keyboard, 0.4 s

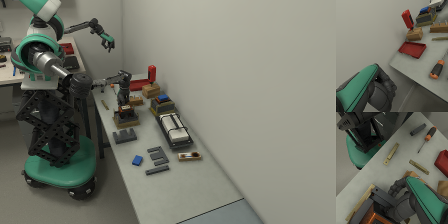R -202 948 1290, 20 84 -50, -36 54 76, 31, tips 14 22 125, 23 68 126, 7 68 125, -10 40 66, -22 39 59. L -377 810 1823, 0 100 1, -100 0 3, 0, tips 21 -44 81, 18 -47 124, 6 -44 75, -10 -40 66, -22 -39 59. Base. Camera 1005, 5 59 80, 100 -8 0

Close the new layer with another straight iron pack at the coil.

R> a2 w3 q1 l1 x9 thumb 0 12 -1 index -1 -2 0
